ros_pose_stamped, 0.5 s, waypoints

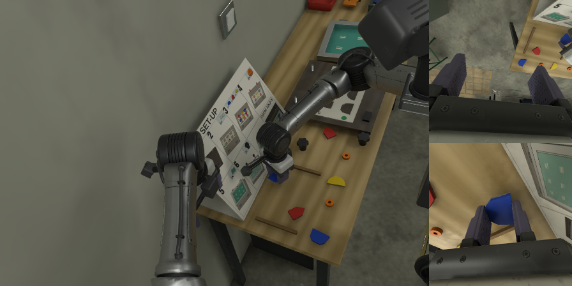R 488 -138 47, 0 0 -100, 90 -44 0, 34. L 521 161 341, 0 0 -100, 0 -100 0, 94. Base. Camera 169 467 1041, 43 -49 -75, -87 -46 -20
right_pose: {position: {x: 0.4880, y: -0.1385, z: 0.0470}, orientation: {x: -0.849, y: -0.529, z: 0.000, w: 0.001}}
right_gripper: {position: 0.0340}
left_pose: {position: {x: 0.5210, y: 0.1605, z: 0.3408}, orientation: {x: 1.000, y: 0.000, z: 0.000, w: 0.000}}
left_gripper: {position: 0.0940}
base: {forward: 0.0000, left: 0.0000, turn_left: 0.000}

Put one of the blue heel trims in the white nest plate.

right_pose: {position: {x: 0.4775, y: -0.2660, z: 0.0890}, orientation: {x: -0.815, y: -0.579, z: 0.000, w: 0.000}}
right_gripper: {position: 0.0240}
left_pose: {position: {x: 0.5210, y: 0.1599, z: 0.3407}, orientation: {x: 1.000, y: 0.000, z: 0.000, w: 0.000}}
base: {forward: -0.0001, left: 0.0001, turn_left: 0.000}
